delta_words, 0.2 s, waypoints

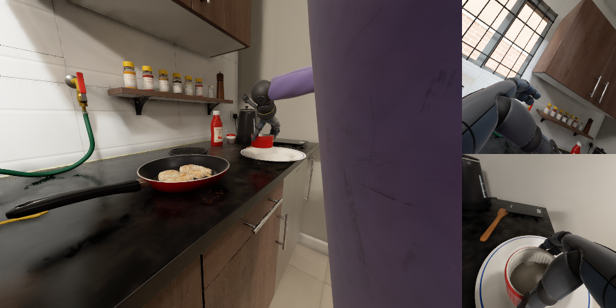R 128 86 652, -24 89 38, 85 0 52, 83, tips 16 -7 105, 26 92 106, 7 92 106. L -163 -224 66, 31 13 94, 87 35 -34, 83, tips 17 11 104, 26 -92 107, 7 -92 107. Camera 184, 0 23 97, 100 0 0

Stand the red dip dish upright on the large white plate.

R right 19 down 12 away 44 ccw 2 tipright 1 close 14t503526503i500476501m500488502 L right 0 tipaway 0
